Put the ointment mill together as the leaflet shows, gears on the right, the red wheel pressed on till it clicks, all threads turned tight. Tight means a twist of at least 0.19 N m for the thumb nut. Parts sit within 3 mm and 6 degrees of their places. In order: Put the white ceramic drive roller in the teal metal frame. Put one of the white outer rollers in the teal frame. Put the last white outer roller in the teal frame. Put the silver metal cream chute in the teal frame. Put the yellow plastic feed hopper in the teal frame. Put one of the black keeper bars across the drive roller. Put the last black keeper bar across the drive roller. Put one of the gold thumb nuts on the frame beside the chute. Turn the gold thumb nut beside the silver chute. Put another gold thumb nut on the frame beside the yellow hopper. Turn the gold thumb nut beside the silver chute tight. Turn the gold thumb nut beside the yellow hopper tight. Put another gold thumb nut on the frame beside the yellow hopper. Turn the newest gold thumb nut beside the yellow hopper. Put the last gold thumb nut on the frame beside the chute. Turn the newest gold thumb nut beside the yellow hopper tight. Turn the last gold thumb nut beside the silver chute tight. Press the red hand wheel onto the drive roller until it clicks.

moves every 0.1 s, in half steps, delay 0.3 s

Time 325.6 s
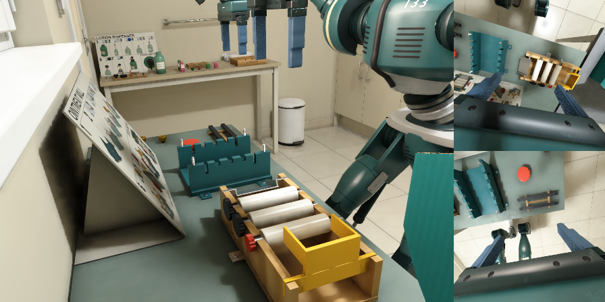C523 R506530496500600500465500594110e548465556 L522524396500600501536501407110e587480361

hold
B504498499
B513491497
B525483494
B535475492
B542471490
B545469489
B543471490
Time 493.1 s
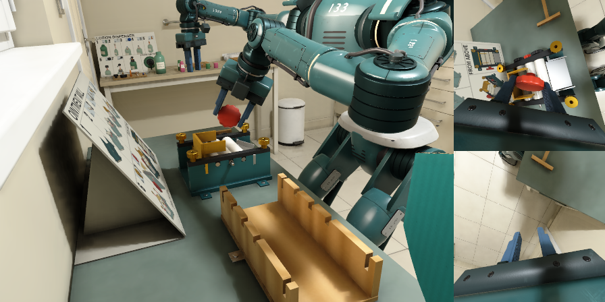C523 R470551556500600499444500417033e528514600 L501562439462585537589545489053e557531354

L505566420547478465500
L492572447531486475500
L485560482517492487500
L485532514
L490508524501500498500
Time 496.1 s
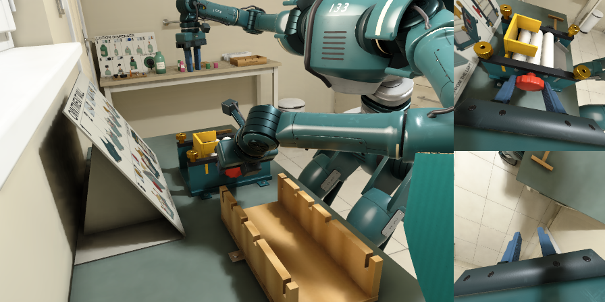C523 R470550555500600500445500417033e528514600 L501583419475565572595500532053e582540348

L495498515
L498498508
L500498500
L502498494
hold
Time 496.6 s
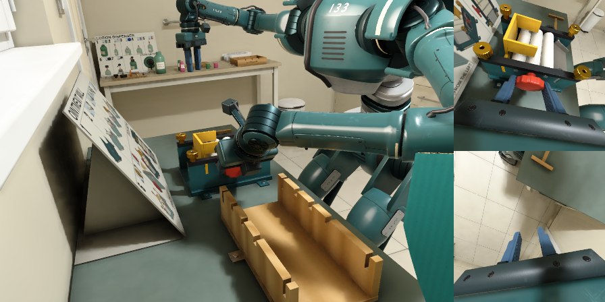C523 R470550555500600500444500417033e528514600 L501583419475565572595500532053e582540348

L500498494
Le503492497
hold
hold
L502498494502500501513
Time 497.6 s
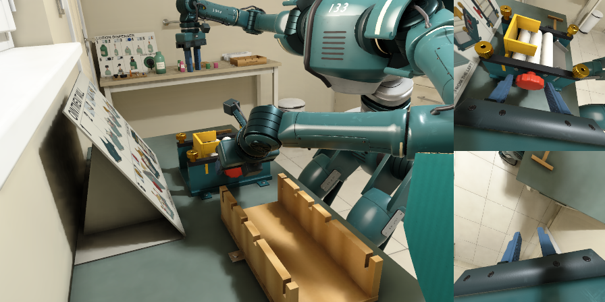C523 R470551555500600500445500417033e528514600 L501582419475564573595501532066e583539347

L510474470
L512468464
L514464463
L516450459
L517438453
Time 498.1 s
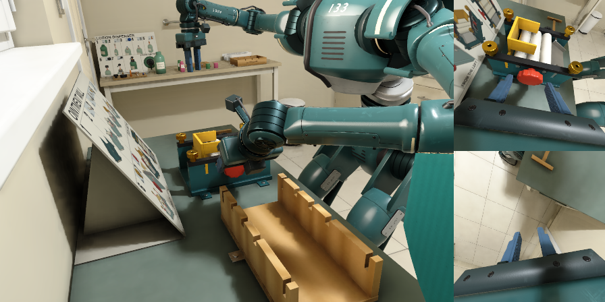C523 R470551556500600499444500417033e528514600 L503579414475564573595501532066e586537346

L517432453
L514436458
L508460475
L502486492
hold
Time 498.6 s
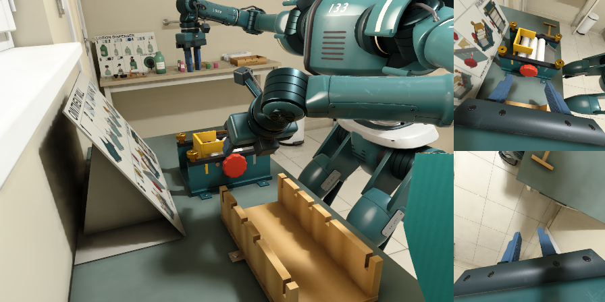C523 R470551556500600499444500417033e528514600 L507564402474564573595501533066e593530344

hold
hold
hold
L500502500
hold
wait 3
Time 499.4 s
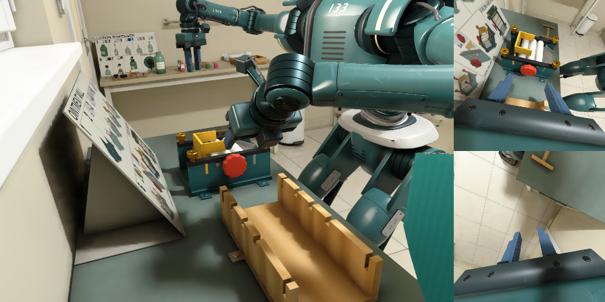C523 R470551556500600499444500417033e528514600 L508560400475564573595501532066e595528344

hold
hold
hold
hold
hold
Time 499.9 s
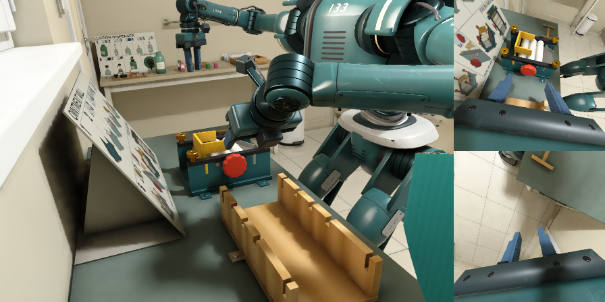C523 R470551556500600499444500417033e528514600 L508560400475564573595501532066e595528344

hold
hold
hold
hold
hold
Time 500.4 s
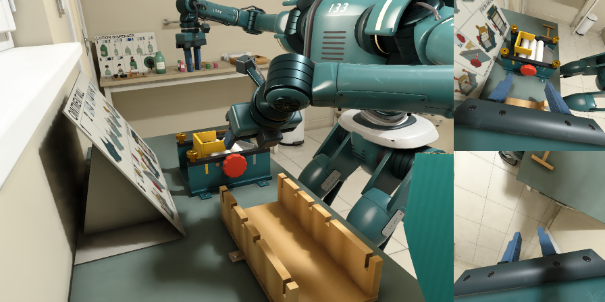C523 R470551556500600499444500417033e528514600 L508560400475564573595501532066e595528344

done
